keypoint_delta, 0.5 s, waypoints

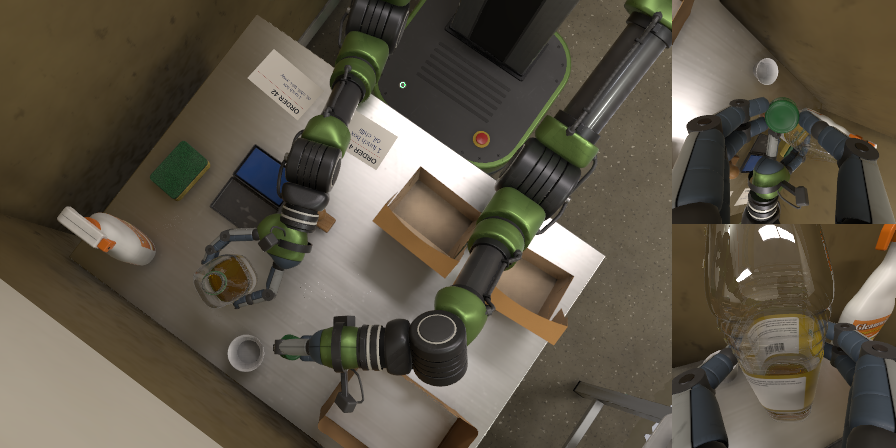R -183 1121 57, -82 25 -52, -55 -9 83, 66, tips 0 -44 145, 12 39 146, -12 39 146. L -65 1031 -51, -62 78 -4, -79 -62 5, 29, tips 0 23 145, 12 -23 146, -12 -23 146. Camera 1258, 0 99 13, 100 0 0

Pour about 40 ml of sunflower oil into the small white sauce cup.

R494490492481548550502484499t500528495i500476495m500475494 L500500500513509499489490501t500492498i500508498m500505499
